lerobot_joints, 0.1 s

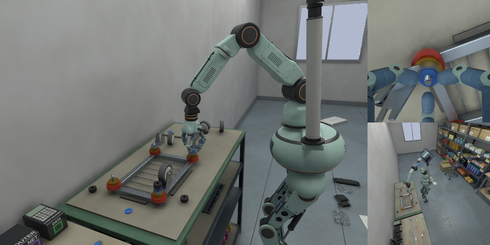R joints -34 37 99 -5 39 2, 421 296 88, 1 1 -100, 80 60 1, 28, tips 0 -23 132, 19 10 132, -19 10 133. Torso joints 301. Base. Camera 18 1272 607, 39 -86 -34, -92 -40 -4
{"j1.pos": -34.3, "j2.pos": 36.7, "j3.pos": 99.1, "j4.pos": -5.4, "j5.pos": 38.7, "j6.pos": 1.7, "grip.pos": 20, "thumb_x.pos": 0.0, "thumb_y.pos": -23.2, "thumb_z.pos": 132.4, "index_x.pos": 19.2, "index_y.pos": 9.9, "index_z.pos": 132.3, "middle_x.pos": -19.4, "middle_y.pos": 10.1, "middle_z.pos": 132.7, "t1.pos": 301.1, "forward.pos": 0.0, "left.pos": 0.0, "turn_left.pos": 0.0}

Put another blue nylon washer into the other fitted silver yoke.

{"j1.pos": -33.8, "j2.pos": 33.0, "j3.pos": 98.5, "j4.pos": -4.9, "j5.pos": 43.0, "j6.pos": 1.1, "grip.pos": 28, "thumb_x.pos": 0.0, "thumb_y.pos": -27.9, "thumb_z.pos": 132.4, "index_x.pos": 24.2, "index_y.pos": 13.9, "index_z.pos": 132.3, "middle_x.pos": -24.4, "middle_y.pos": 14.1, "middle_z.pos": 132.7, "t1.pos": 301.1, "forward.pos": 0.0, "left.pos": -0.1, "turn_left.pos": 0.0}
